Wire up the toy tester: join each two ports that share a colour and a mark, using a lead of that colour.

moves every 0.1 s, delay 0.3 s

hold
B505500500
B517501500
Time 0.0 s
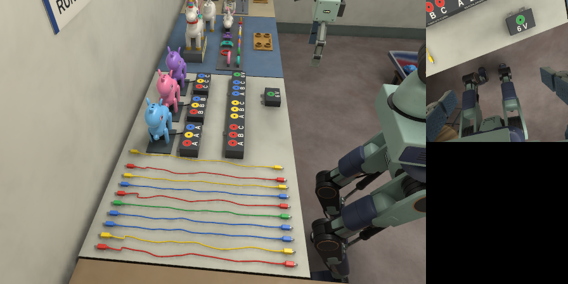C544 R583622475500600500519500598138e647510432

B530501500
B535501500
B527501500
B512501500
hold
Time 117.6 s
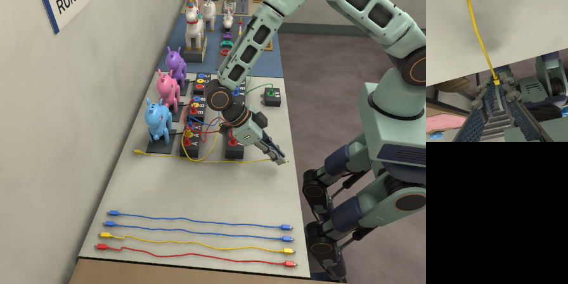C544 R554667409565575493510500600011e562549438

R513473440500492511500
R513481438499491512500
R512488437498490514500
R512492438496488516500
R506498455495484519500
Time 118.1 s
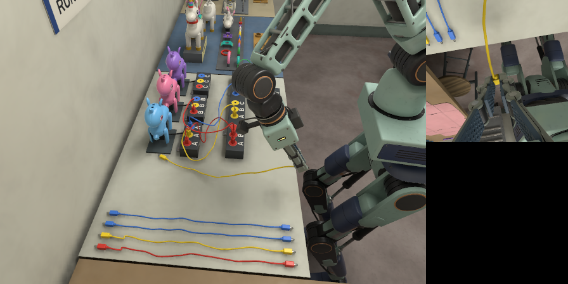C544 R559646380549587503495499600011e578531423

R500501477493480521500
R491501515492479518500
R483499547493480514500
R479497562494483510500
R480497565496485508500
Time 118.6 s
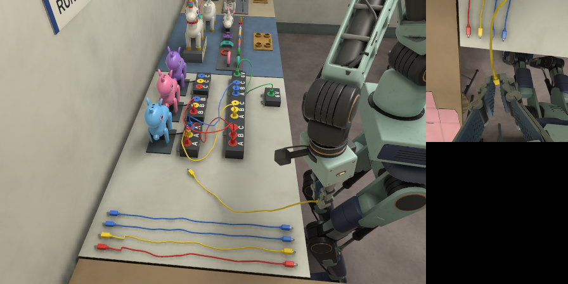C544 R564643354517598506467500594011e591525411

R481497564497487507500
R482497563496488506500
R482498564496488506500
R482498565496488506500
R482498563495489506500
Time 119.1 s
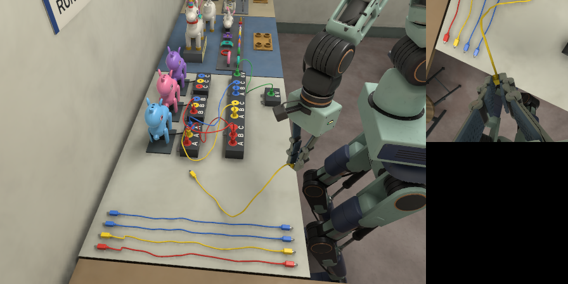C544 R554642384497600496439501579011e609514427

R481499564494489506500
R482500564494490506500e496502527
R482501564493490507500e492505535
R482502565491490508500
R482504565489491508500
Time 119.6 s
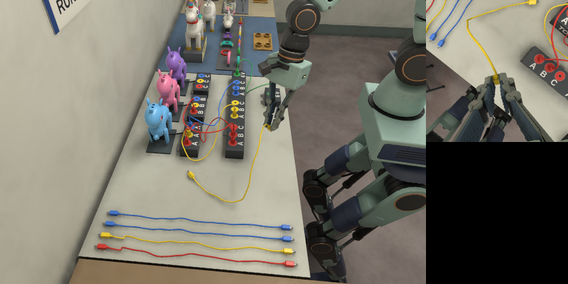C544 R544641420487598483424501565011e617512437

R483508564487491508500
R482513564486491509500
R483521562484493510500
R485529556483494509500
R488538543486496508500
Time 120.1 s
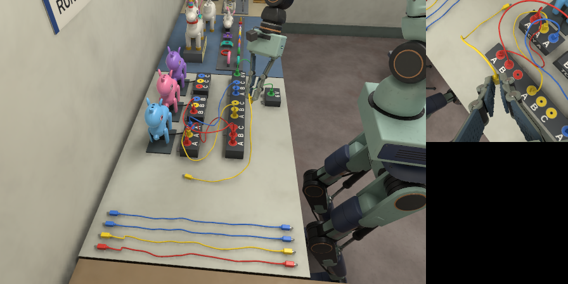C544 R535642455479590461414501550011e611519464

R492543529490498506500
R496538514495499503500
R498528504499500501500
R499515500
hold
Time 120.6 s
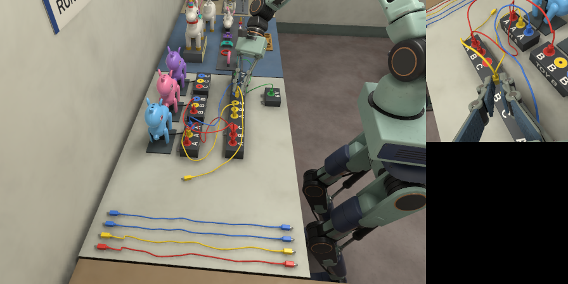C544 R527660482472571436409501541011e606550500

hold
hold
R499505500
R499510500
R499510500
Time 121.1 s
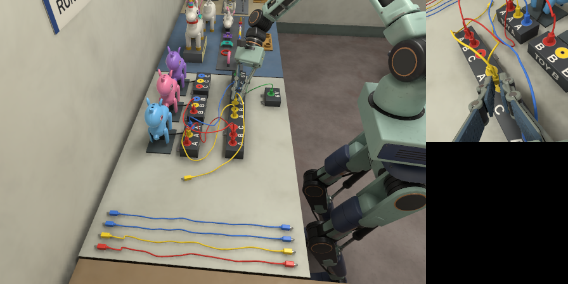C544 R527667483471570435409500541011e605556504

R500506500
R500505500
R500505500
R500504500
hold
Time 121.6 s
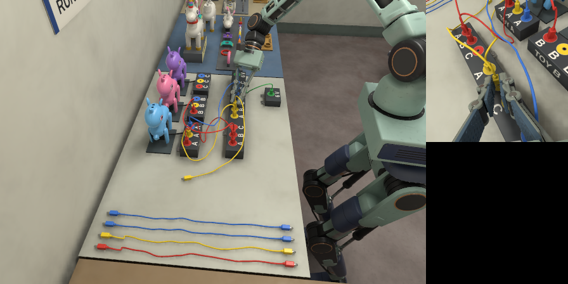C544 R527671483471570435409500541011e604559505

R500503500
hold
R500504500
R500508500
R499512500
R499515500
R499517500
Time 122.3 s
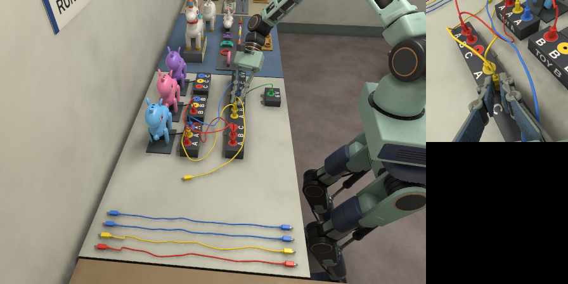C544 R527672483471570435409500541011e604559505

R499514500
hold
hold
R499506500
R499500500
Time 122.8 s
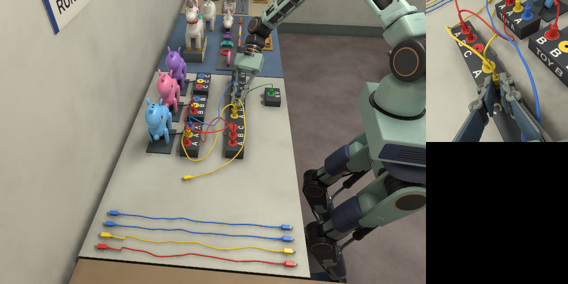C544 R527673483470568433408500540011e603562506

R499499500
hold
hold
R499499500500500500515
hold
hold
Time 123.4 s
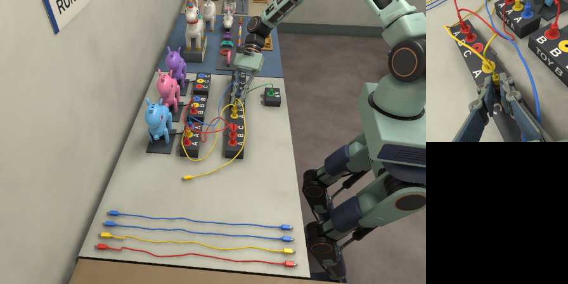C544 R527673483471570435409500541011e603560505

hold
hold
hold
hold
hold
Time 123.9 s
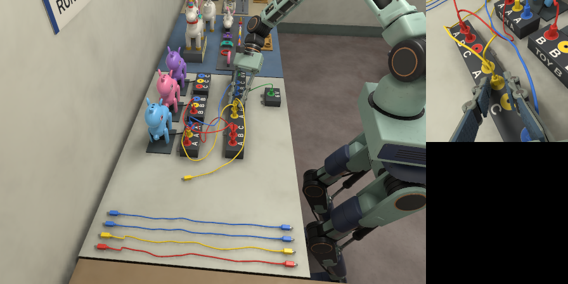C544 R527673483471570435409500541026e603560505

R504490508
R506478516501498500500
R503462518503492499500
R496452512505486498508
R485453498508478497500
R477458485511472497500
R473466476513469499500
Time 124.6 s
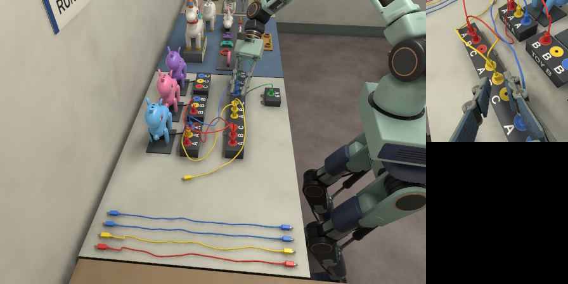C544 R528661489477572435406500533026e605555503

R474471472513468500500
R477478469514469502500
R479483468514470504500
R481485467514471506500
R483487467514471508500
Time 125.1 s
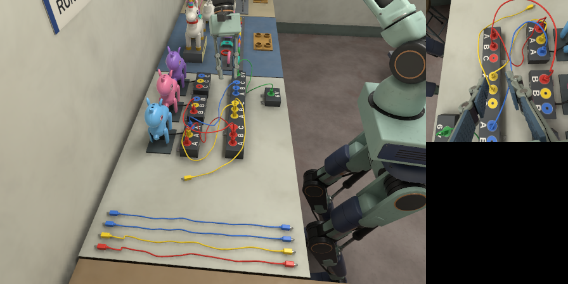C544 R515641479510586450402500480034e587549488

R485490466513471510500
R487493466512471511500
R489495465511471513500
R489497464510472515500
R490499465509472516500
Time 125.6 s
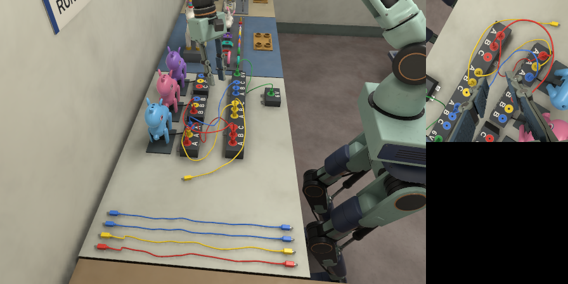C544 R506634461516597483428500430034e579542470

R491502465507472517500
R491505464505473518500
R491508464503474520500
R490514463501474521500
R489518463499476520500
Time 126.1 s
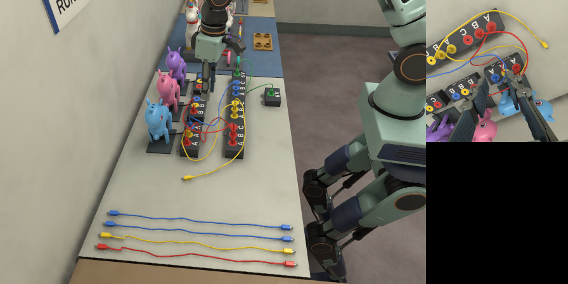C544 R500634442490599503475501403034e585530457

R490521469498483517500
R492521476497490514500
R493521479497492512500
R493521481497493510500
R495519486498496507500
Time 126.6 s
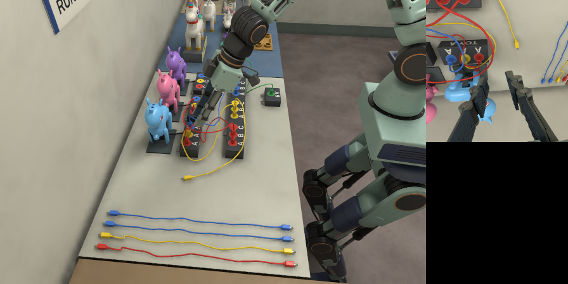C544 R495643423456589493516501401034e590525452

R497516490498499505500
R497513491498500504500e493505448
R496512492499500504500e493508454
R496514492500500504500
R496514493500500505500
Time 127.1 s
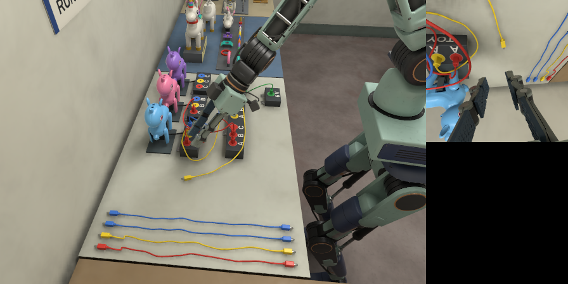C544 R492653414444582485525499403034e585526433

R496515492499500505500
R495525489498501506500
R494538486498502507500
R495540489499502506500
R497531494500502503500
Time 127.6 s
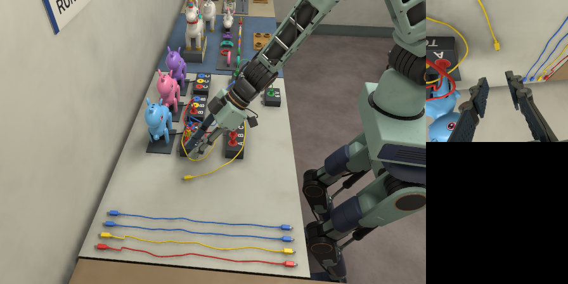C544 R490661409437576483525499403034e580532413

R499518498
R501508499500501501500
R501502500
hold
R500500500500500499494
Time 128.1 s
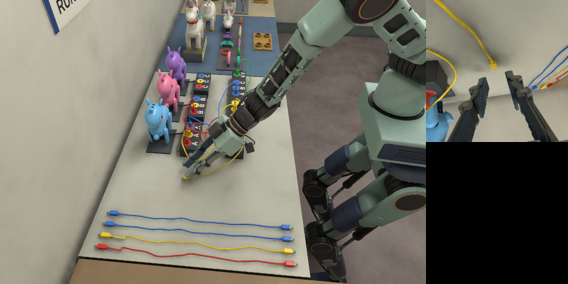C544 R488677406432571484523500403034e571547398

R501505500
R502511501500500500493
R501515501
R500515500
R500512500
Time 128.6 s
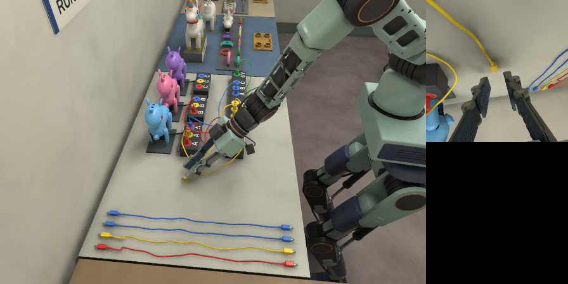C544 R489678406432571484522500403027e570549397

R500507499
R500503499
R500503500500500499500
hold
R501502500500500499490
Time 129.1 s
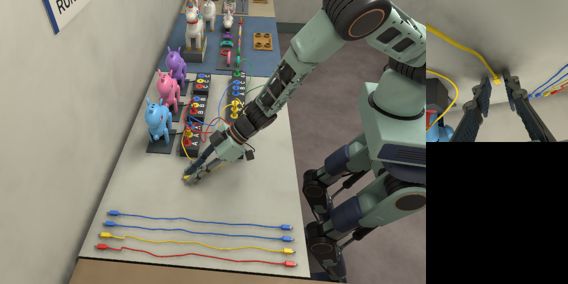C544 R489684406431571484522500403025e567554395

R501502500500500500475
R501502499
hold
R500502499500500499500
hold
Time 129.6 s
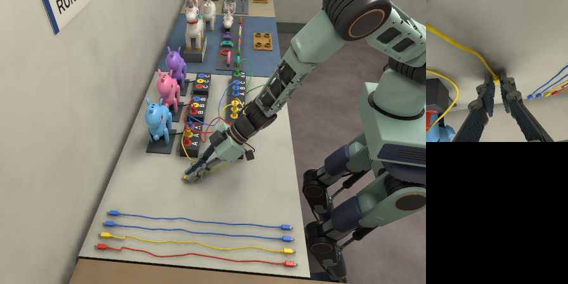C544 R489684406431571485522500403012e567554395

hold
hold
R500488501500501499500e505486509
R501473503500503497500e514471514
R502456509501508494500e526456518
R504447514502513490500e535449526
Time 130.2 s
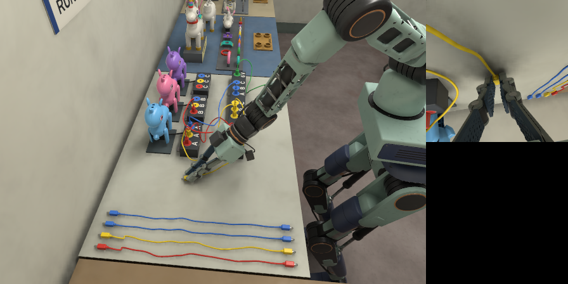C544 R489684406431571485522501402011e567554395

R506445520501517486500
R507446527500520484500
R507451533499522484500
R508456536498524483500
R510464539496525481500e505493529
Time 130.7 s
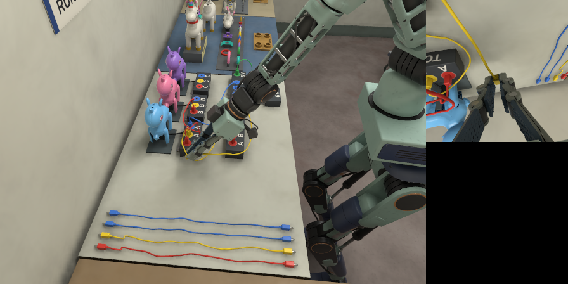C544 R491661411441581498504500400011e581532407

R511472542494526481500
R510481545492526482500
R510488547490526483500
R508493547488526484500
R505496546487526485500
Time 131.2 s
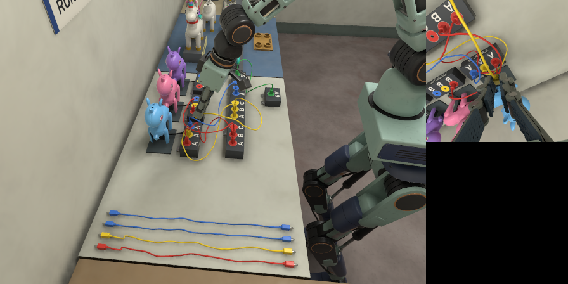C544 R496638434477597512455501411011e586525430

R502499545486526486500
R500501543485526488500
R496502540483527490500
R493502537482527492500
R490504534481527493500
